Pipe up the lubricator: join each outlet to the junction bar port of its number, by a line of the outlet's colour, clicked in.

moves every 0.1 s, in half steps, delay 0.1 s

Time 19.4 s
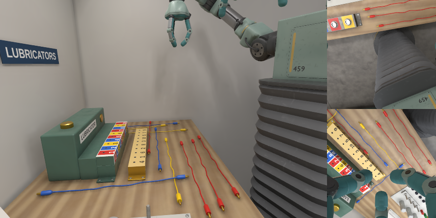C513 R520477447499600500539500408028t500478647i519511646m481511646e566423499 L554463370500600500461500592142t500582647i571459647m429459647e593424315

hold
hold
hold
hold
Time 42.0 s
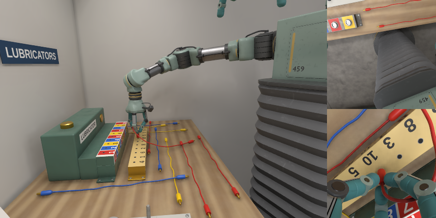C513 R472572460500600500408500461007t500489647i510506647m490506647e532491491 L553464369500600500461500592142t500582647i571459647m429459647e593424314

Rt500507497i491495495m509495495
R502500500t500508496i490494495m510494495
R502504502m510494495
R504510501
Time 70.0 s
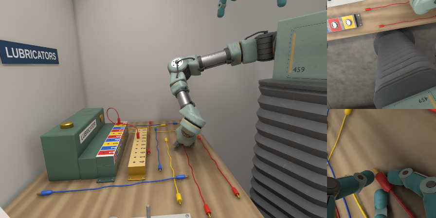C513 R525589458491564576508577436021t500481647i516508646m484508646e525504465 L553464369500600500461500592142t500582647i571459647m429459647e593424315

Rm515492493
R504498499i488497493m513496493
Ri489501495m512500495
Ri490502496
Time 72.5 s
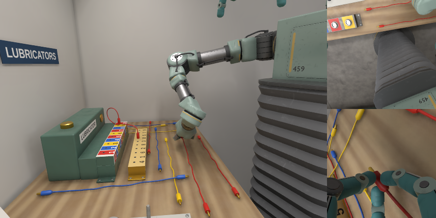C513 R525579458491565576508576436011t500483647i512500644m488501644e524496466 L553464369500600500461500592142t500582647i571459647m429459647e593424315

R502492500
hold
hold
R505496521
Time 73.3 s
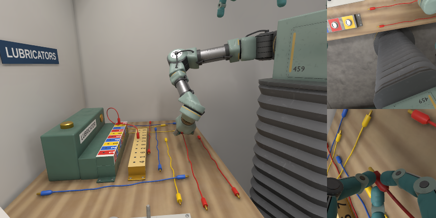C513 R526577464492566575507575435011t500483647i512500644m488501644e526494474 L553464369500600500461500592142t500582647i571459647m429459647e593424315

R515486635453530499500
R516484639450536503500
R518484637450538505500
R517484635453540509500
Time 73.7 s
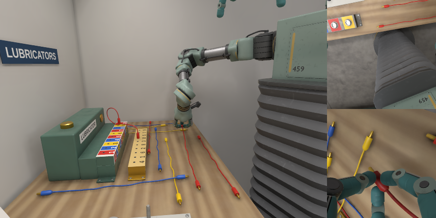C513 R529576485504582557495557418011t500483647i512500644m488501644e545491508 L553464370500600500461500592142t500582647i571459647m429459647e593424314

R517484635455542511500
R516484637459544512500
R514484639462546514500
R510480642466548517500
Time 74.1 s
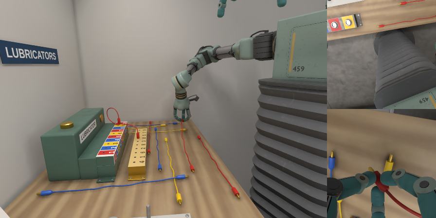C513 R533574510509596528467529410011t500483647i512500644m488501644e580485533 L553464369500600500461500592142t500582647i571459647m429459647e593424314

R503474635468550519500e606496533
R476460582473552520500e559502518
R444452518475554522500e510508503
R415456454477554524500e466506491
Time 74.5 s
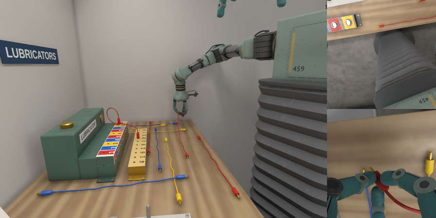C513 R533571529505599510443511419011t500483647i512500644m488501644e593484537 L553464369500600500461500592142t500582647i571459647m429459647e593424314

R401466419479554523500e447504485
R399478401480552527500
R401484399480550529500
R405488401479548535500
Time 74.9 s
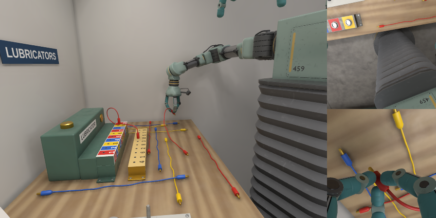C513 R516566519492600497420492440011t500483647i512500644m488501644e587485535 L553464369500600500461500592142t500582647i571459647m429459647e593424314

R407490402479546539500
R407494404482544543500
R407494404485540547500
R412496406486536546500
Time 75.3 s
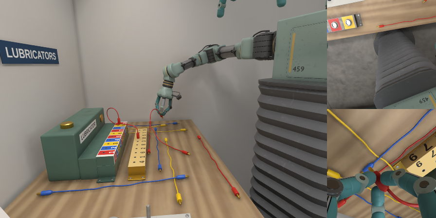C513 R496564502466594492411465469011t500483647i512500644m488501644e577485531 L553464369500600500461500592142t500582647i571459647m429459647e593424314

R416496407488532546500
R425500414492528542500
R434502423493522537500
R449510441496516529500e433510457
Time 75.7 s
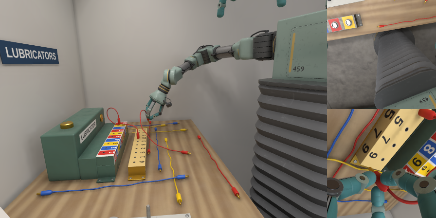C513 R481564487442582496419442488011t500483647i512500644m488501644e565487526 L553464369500600500461500592142t500582647i571459647m429459647e593424314

R463518455497512521500
R478522473498508512500
R490522483
R497514494
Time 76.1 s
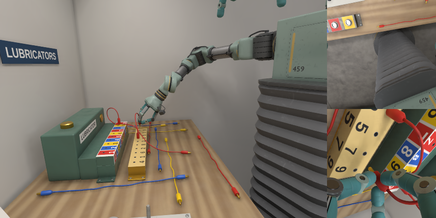C513 R474567480433575499426434493011t500483647i512500644m488501644e559488521 L553464369500600500461500592142t500582647i571459647m429459647e593424314

R502506498
hold
hold
hold
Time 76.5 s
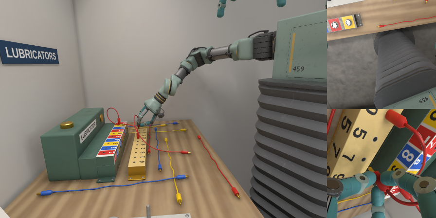C513 R473569480433574499426433494011t500483647i512500644m488501644e557489520 L553464369500600500461500592142t500582647i571459647m429459647e593424314

hold
R508508497498500500500
R511520494496500501500
R509524495
R502518498
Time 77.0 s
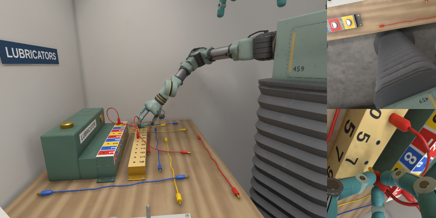C513 R474572479433574498426433495011t500483647i512500644m488501644e557490520 L553464369500600500461500592142t500582647i571459647m429459647e593424314

R496510501
R496506503
R500504500
R502504500
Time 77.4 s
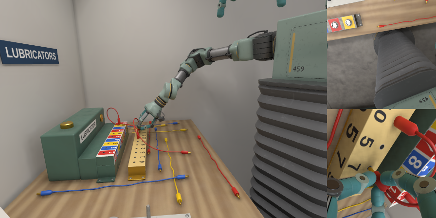C513 R473574479433574498426433495011t500483647i512500644m488501644e556490519 L553464369500600500461500592142t500582647i571459647m429459647e593424314

hold
hold
hold
R504502499
R504504499
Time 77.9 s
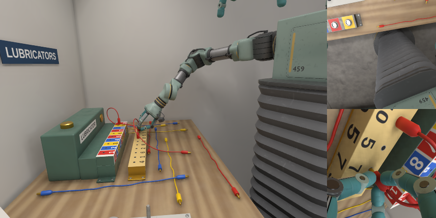C513 R473575479433574498426433495011t500483647i512500644m488501644e556491519 L553464369500600500461500592142t500582647i571459647m429459647e593424314

R504508499
R504508499
R504510499
hold
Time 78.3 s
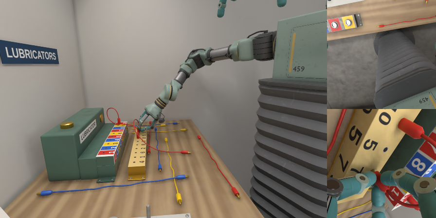C513 R473576479432574498426432495011t500483646i512501644m488501644e556491519 L553464369500600500461500592142t500582647i571459647m429459647e593424314

R504506499
hold
hold
hold
R502500500501500494500t500499500i491499496m509498495
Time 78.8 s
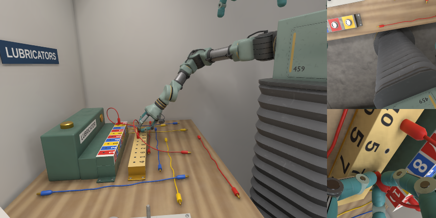C513 R473577479432573498427432495011t500484646i512502644m488502644e555491518 L553464369500600500461500592142t500582647i571459647m429459647e593424314

R500496500500500486500t500499500i499500500m501500500
R498494500502500473500t500498500i501500500m499500500
R498492500503502463500t500497500i502501500m498501500
R496490499503502453500t500498500
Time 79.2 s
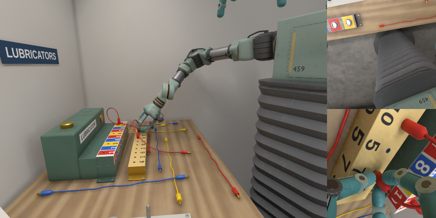C513 R473577480442581499419442495015t500482646i514502644m486503645e553489517 L553464369500600500461500592142t500582647i571459647m429459647e593424314

R494486499503502449500
R494484499504500443500
R494482499503500439500
R492478497503500437500i498502499
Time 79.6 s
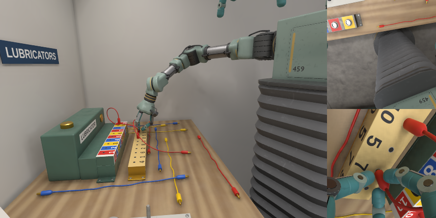C513 R472576480466594500406466495018t500481646i516502644m485503645e548486512 L553464369500600500461500592142t500582647i571459647m429459647e593424314

R491476495501502437500
R495478493501500453500
R501486492500500474500
Ri500502501m499502501
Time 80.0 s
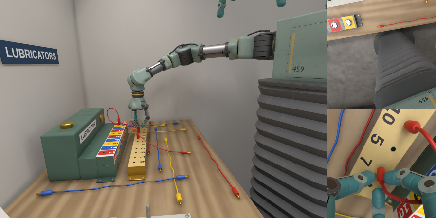C513 R471573480498600500400498495017t500481646i514504644m485504645e536486498 L553464369500600500461500592142t500582647i571459647m429459647e593424314

Ri502503502m498504501
Rt500499500i502504502m498505501
Ri502504502m498504501
Rm499503501
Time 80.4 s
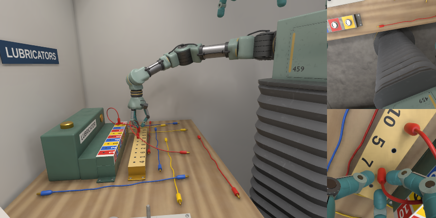C513 R472572480500600500400500495020t500480646i516507645m484508646e535486496 L553464369500600500461500592142t500582647i571459647m429459647e593424314

Rt500504500i497500501m503500501
R502498498
Rt500504500i496498500m504498500
Rt500504500i496497500m504497500
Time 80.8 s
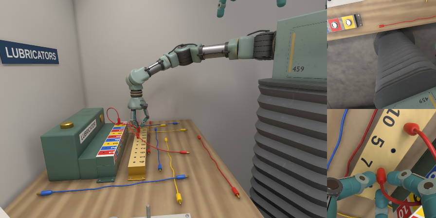C513 R471573479500600501400500495016t500484646i513508647m486508647e535486496 L553464369500600500461500592142t500582647i571459647m429459647e593424314

Rt500504500i496497500m504497500
Rt500504500i496497500m504497500
Rt500504501i495498500m505497500
Rt500502500i497499500m505498500
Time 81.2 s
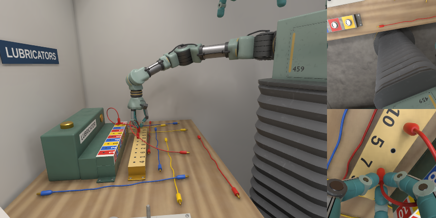C513 R471573479500600501400500495007t500488646i510505647m490505647e535486496 L553464369500600500461500592142t500582647i571459647m429459647e593424314

Rt500499500i500500499m503499500
Rt500507497i490494495m509495495
Rt500508497
hold
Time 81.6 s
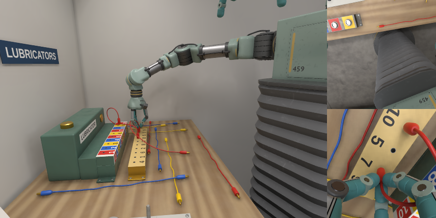C513 R471573479500600501400500495003t500489647i508505647m492504647e535486496 L553464369500600500461500592142t500582647i571459647m429459647e593424314

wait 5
R504500499
R504504499
R504510499
R504518499
R504524501
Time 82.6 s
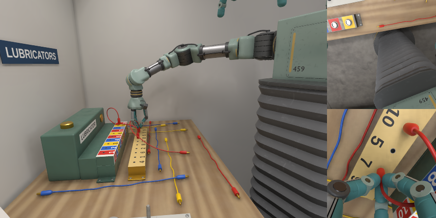C513 R471573479499600500400499495003t500490647i508505647m492504647e535487495 L553464369500600500461500592142t500582647i571459647m429459647e593424314

R504528501
R504528501
R504530501
R504530501
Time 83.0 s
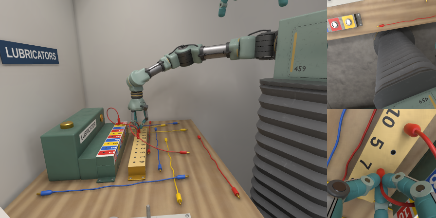C513 R471574479499600500400499495003t500489647i508505647m492504646e535488495 L554464369500600500461500592142t500582647i571459647m429459647e593424315

R504526501
R502514502
R504504501
R505496503
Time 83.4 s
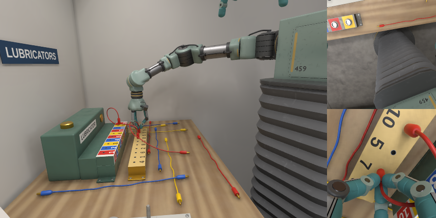C513 R471574479499600500400499495003t500489647i508505647m492504646e534488495 L553464369500600500461500592142t500582647i571459647m429459647e593424315

R504492501
hold
hold
hold
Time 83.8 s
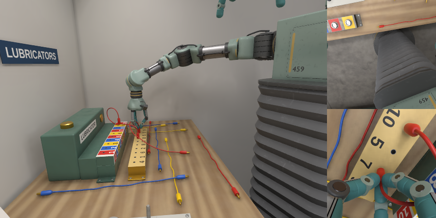C513 R471574479500600500400500495003t500489647i508504647m492504647e535487496 L552464369500600500461500592142t500582647i571459647m429459647e593424315

hold
R504496499500500500500
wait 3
Re497520496
Re502526500
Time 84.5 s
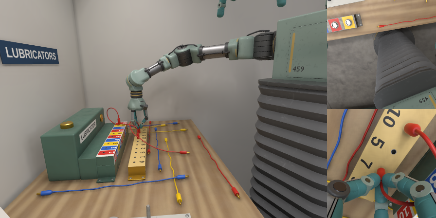C513 R471574479500600500400500495003t500489647i508505647m493504647e535487496 L553464369500600500461500592142t500582647i571459647m429459647e593424314

Re502538502
Re504536501
Re504534499
Re502532498
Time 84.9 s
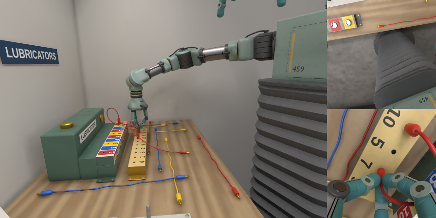C513 R471574479500600500400500495003t500489647i508505647m493504647e536491497 L553464369500600500461500592142t500582647i571459647m429459647e593424314

Re501532496
Re503534495
Re501532494
Re501534492
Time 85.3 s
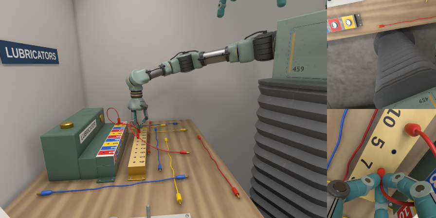C513 R471574479500600500400500495003t500490647i508505647m493504647e538496498 L553464369500600500461500592142t500582647i571459647m429459647e593424314

hold
R504496499
hold
hold
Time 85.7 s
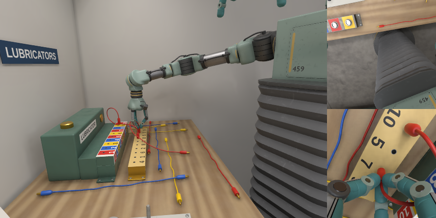C513 R471574480500600500400500495003t500490647i508505647m493504647e538500498 L553464369500600500461500592142t500582647i571459647m429459647e593424314

Ri492495495
Rt500502498i497498497m502499498
Rt500494499i505503498m494504499
Rt500489499i510506499m489507500
Rt500489500i511506500m488507500
Ri508504501m492504501
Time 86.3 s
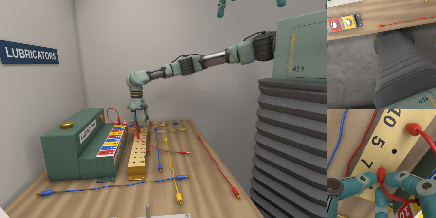C513 R471574480500600501400500495018t500482646i514508646m486508646e539500498 L553464369500600500461500592142t500582647i571459647m429459647e593424314

Rt500498501i503502501
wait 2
R504494497
R504490499
R508474499
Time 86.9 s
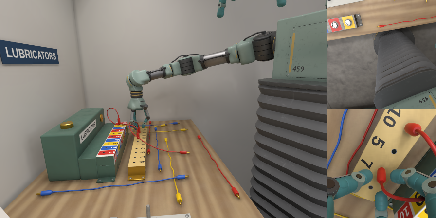C513 R471573480500600500400500495028t500478647i519511647m481511647e539500498 L553464369500600500461500592142t500582647i571459647m429459647e593424314

R516456500500502498500
R538438497501504490500
R564430493501508482500
R595434486502512471500
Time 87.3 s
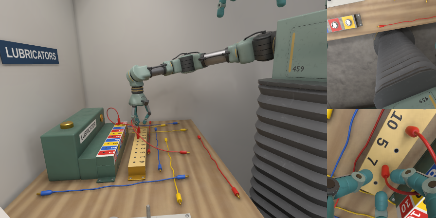C513 R476565479504600501400504497028t500478647i519511647m481511647e540496502 L553464369500600500461500592142t500582647i571459647m429459647e593424314

R615446473501516464500
R620468450500518456500
R610490425497520450500
R588512398497520448500
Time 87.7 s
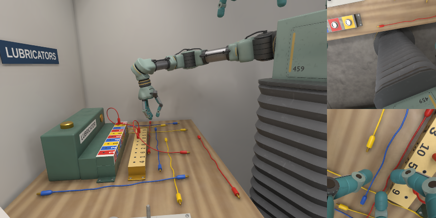C513 R495559472526596498404526507028t500478647i519511647m481511647e542492505 L553464369500600500461500592142t500582647i571459647m429459647e593424314

R568530381495520448500
R552542373495520450500
R545548380494518456500
R542552397495516464500
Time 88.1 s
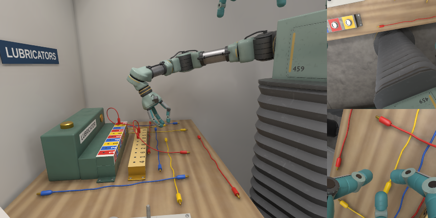C513 R504564454550586491415551515028t500478647i519511647m481511647e536495496 L553464369500600500461500592142t500582647i571459647m429459647e593424314

R541552419494512473500
R539548448495508482500
R534540471497504490500
R523526489
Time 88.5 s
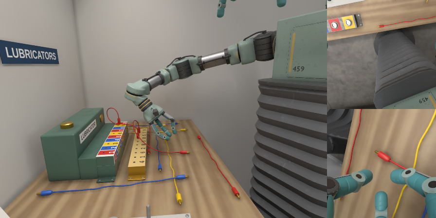C513 R511574440562577485425564518028t500478647i519511647m481511647e531504484 L553464369500600500461500592142t500582647i571459647m429459647e593424314

hold
hold
hold
R506498497t500502500i499499500m501500500
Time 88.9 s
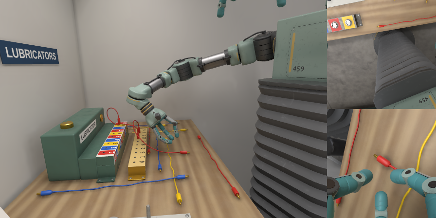C513 R512575440563576485426565518028t500478647i519511647m481511647e532505484 L553464369500600500461500592142t500582647i571459647m429459647e593424314

R518506495500496500500t500504499i496497499m504498499
R533516491500490500500t500510496i489493495m511494495
R548530485500482500500t500501500i499500500m501499500
R554542482500478500500
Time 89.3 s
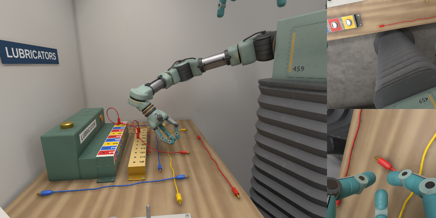C513 R515577439563576486425565516014t500485645i513507645m487507644e532506484 L553464369500600500461500592142t500582647i571459647m429459647e593424314

R548548483502482500500i505503502
R537548489
R521540495500496502500t500499500
R514530498
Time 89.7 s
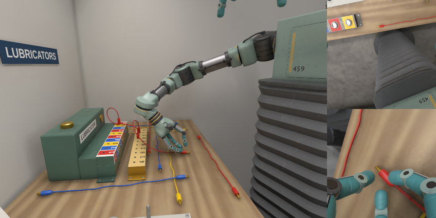C513 R523587436564576493424565509023t500481647i517510646m483509646e533511482 L553464369500600500461500592142t500582647i571459647m429459647e593424314

R506516499
R504506499
hold
Rm500502501
Ri500502501
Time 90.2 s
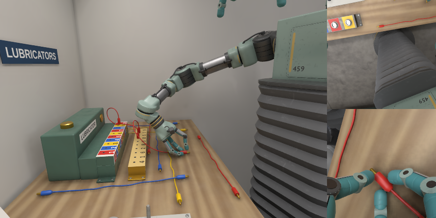C513 R523589436564577493424564508022t500481647i517508646m483508646e533513482 L553464369500600500461500592142t500582647i571459647m429459647e593424314

Rt500502500i490496501m510496501
Ri484492493m517492493
Ri486493493m514493493
R504498499i489498494m511497494
Ri490501496m510501496
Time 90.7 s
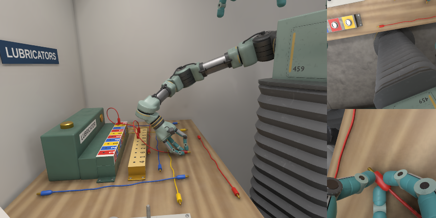C513 R523589436564577493424564508013t500482647i512503645m488503646e533513482 L553464369500600500461500592142t500582647i571459647m429459647e593424314

R504496499t500501500
hold
hold
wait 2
Ri482492489m517493489
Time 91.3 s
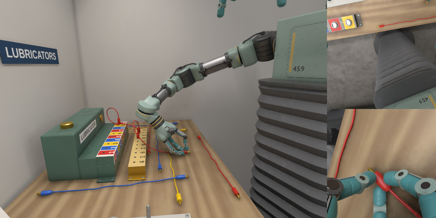C513 R523589436564577493424564508013t500483647i512505646m488504646e533513482 L553464369500600500461500592142t500582647i571459647m429459647e593424314

Ri482492488m518492488
Rm518493489
Ri483496490m518497490
Rt500501499i483497491m517498491
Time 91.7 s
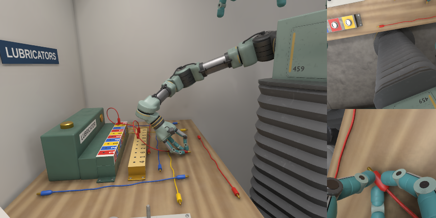C513 R523589436564577493424564508012t500482647i512501644m488501644e533513482 L553464369500600500461500592142t500582647i571459647m429459647e593424314

Rt500502498
Rt500503498
hold
hold
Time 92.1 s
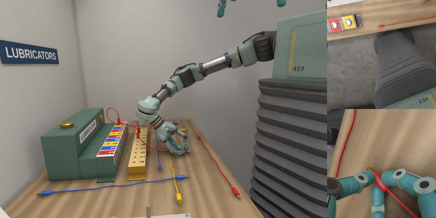C513 R523589436564577493424564508012t500482646i512501644m488501644e533513482 L553464369500600500461500592142t500582647i571459647m429459647e593424314

R504488499
R504480499
R502464500
R502454500
R502446500
